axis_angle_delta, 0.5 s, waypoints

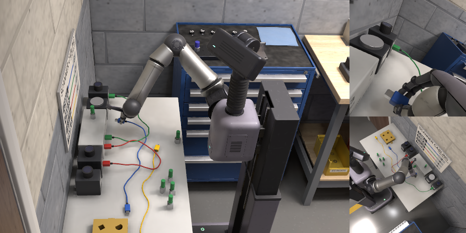R 469 -234 79, 34 -10 -93, -28 -96 1, 15, tips 12 24 105, 21 51 106, 6 52 105, -8 36 47. Base. Camera 393 1214 1311, -8 -76 -64, -100 6 5

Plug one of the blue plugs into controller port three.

position: 0.7 2.0 -2.8; rotation: 0.03 -0.01 1.00 15.9; gripper: 0.0; thumb: 0.3 2.1 -0.7; index: -0.2 -1.1 -0.4; middle: -0.1 -0.8 -0.4; ring: 0.0 -0.1 0.1
base: 0.0 0.0 0.0
